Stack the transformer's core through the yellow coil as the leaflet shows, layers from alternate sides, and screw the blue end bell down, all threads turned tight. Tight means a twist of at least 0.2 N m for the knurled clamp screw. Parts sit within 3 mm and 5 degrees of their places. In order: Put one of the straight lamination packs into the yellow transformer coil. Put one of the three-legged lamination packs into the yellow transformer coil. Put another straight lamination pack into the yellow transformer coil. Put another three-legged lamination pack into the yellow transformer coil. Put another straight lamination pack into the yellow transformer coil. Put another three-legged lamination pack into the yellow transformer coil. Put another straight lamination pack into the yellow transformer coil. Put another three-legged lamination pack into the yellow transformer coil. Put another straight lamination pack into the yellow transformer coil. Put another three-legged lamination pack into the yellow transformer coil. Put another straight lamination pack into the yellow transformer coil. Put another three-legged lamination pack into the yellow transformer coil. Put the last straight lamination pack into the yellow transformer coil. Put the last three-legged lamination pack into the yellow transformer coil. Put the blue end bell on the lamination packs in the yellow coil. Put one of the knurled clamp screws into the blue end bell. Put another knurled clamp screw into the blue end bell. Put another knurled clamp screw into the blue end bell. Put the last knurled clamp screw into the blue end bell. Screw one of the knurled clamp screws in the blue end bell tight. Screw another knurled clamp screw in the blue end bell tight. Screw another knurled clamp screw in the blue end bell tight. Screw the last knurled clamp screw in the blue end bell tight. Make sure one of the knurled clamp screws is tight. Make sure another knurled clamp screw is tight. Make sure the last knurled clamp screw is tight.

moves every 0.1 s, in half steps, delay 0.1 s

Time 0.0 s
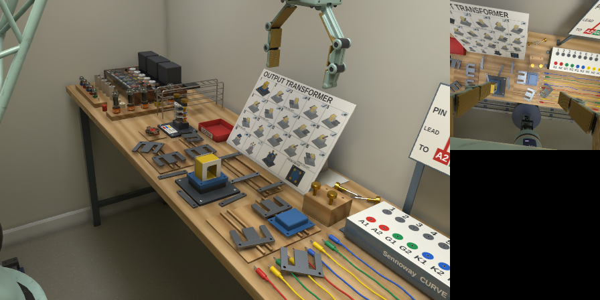C527 R543565475500600500555500416176e464436399

hold
R499496502
R497492500500504500500
R490504503500512500500
R479526507500524500460
R468556515500540500460
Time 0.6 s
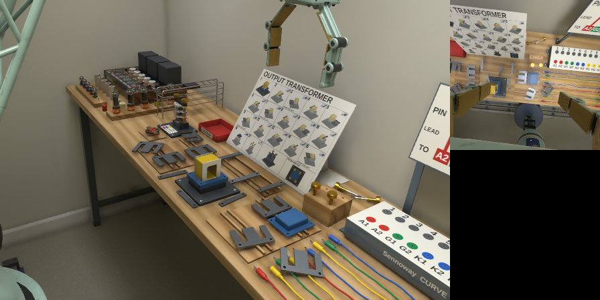C527 R542566475500600500550500413173e463436399

R460578519500554500460
R451598520500562500460
R447608522500566500467
R446612521503568500500
R448614520503568500500
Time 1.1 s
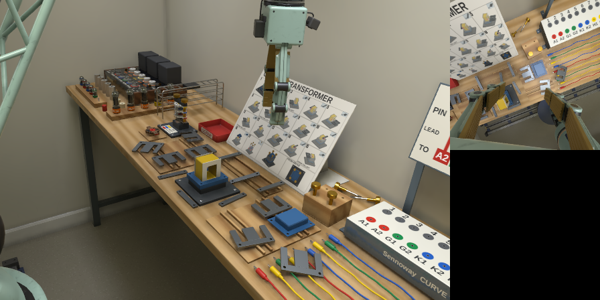C527 R529590481500600499497499400107e464439407

R450614519502564501500
R450614522502562501500
R452614519503560500500
R455612518503556500500
R463602514503548500500
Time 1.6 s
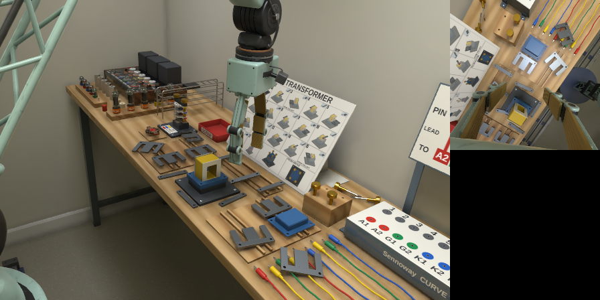C527 R516621486500600499442499419106e467447422

R473588512503536500500
R481564505502522501500
R492544504502510501500
R497522500502504501500
hold
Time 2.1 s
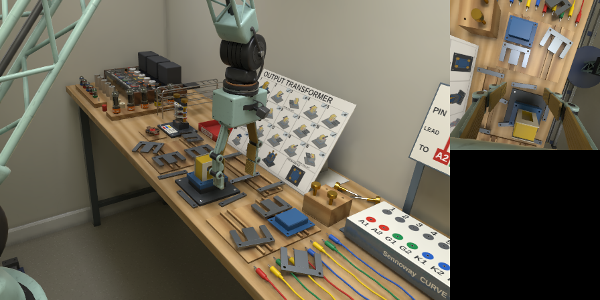C527 R511639488500600499424500435106e472457434

hold
hold
hold
R499516502
R499534504
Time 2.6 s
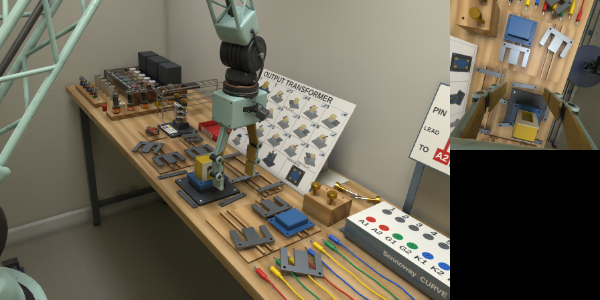C527 R511640488500600500424500435106e472458434

R499556507
R499566507
R499558504501500498500
R499538502
R498516499
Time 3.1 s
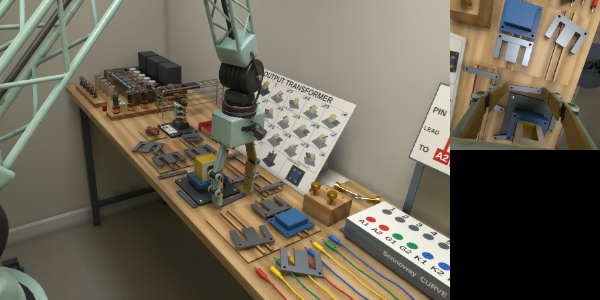C527 R510654489500600499424499435106e477466442

R500508500
hold
R500500500
R500500500500500500484
R500500500
hold
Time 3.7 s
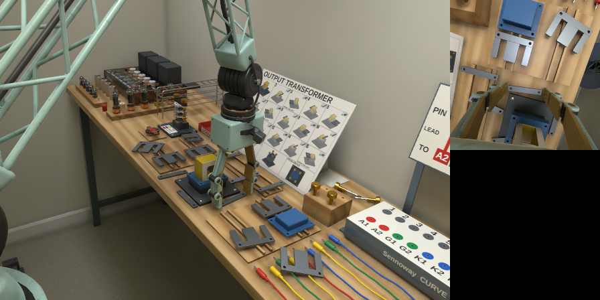C527 R510656489500600500424500435106e478468443

hold
hold
hold
R500498500500500500493
R500486500500500500504
R497470500
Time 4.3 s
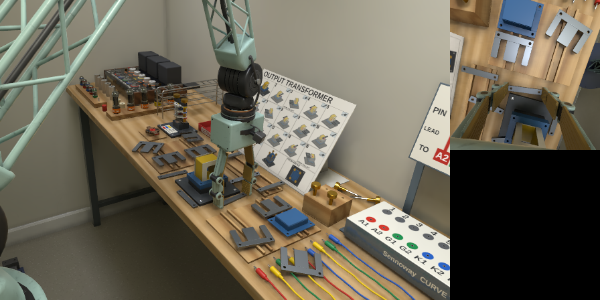C527 R510656489500600500424500435095e477467443

R486446504500502500500
R476432511500508500500
R456436521499514502500
R443456527499516502500
R450484525499514502500
